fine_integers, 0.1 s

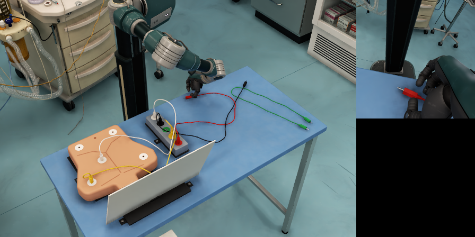R 318 -27 26, -11 -32 -94, -88 47 -6, 12, tips 18 28 107, 17 66 108, 7 43 74, -10 40 66, -22 39 60. Base. Camera 1288 -1212 1340, -48 54 -69, 76 66 -1
31757,-2715,2620,14616,-24605,3240,1173,1755,2783,10678,1742,6563,10758,652,4347,7421,-1014,4041,6609,-2166,3867,5965,0,0,0

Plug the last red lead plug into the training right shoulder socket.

31395,-2312,914,14289,-24757,3174,1218,1773,2713,10756,1734,6539,10746,650,4355,7439,-1018,4046,6605,-2117,3916,5937,2,6,1
